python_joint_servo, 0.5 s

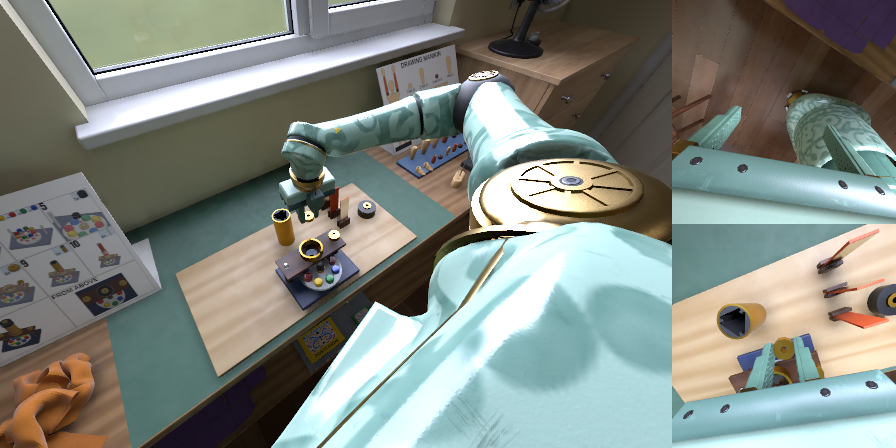R joints 80 71 -89 112 -135 86 41, 451 -368 848, 13 -5 -99, -37 -93 0, 26. L joints -19 6 8 122 47 -116 35, 244 297 673, 0 0 -100, 0 -100 0, 110. Torso joints 294. Base. Head -52 49. Camera 131 -62 1326, 40 -52 -76, -79 -61 0
right.servo_j([1.391, 1.232, -1.559, 1.955, -2.364, 1.510, 0.721])
right.gripper.move(0.026)
left.servo_j([-0.336, 0.096, 0.133, 2.137, 0.826, -2.031, 0.618])
left.gripper.move(0.110)
torso.move(0.294)
base.move(0.000, 0.000, 0.000)
head.move(-0.916, 0.862)

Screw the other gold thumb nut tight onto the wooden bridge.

right.servo_j([1.408, 1.221, -1.590, 2.016, -2.298, 1.435, 0.145])
right.gripper.move(0.016)
left.servo_j([-0.336, 0.096, 0.133, 2.138, 0.826, -2.032, 0.619])
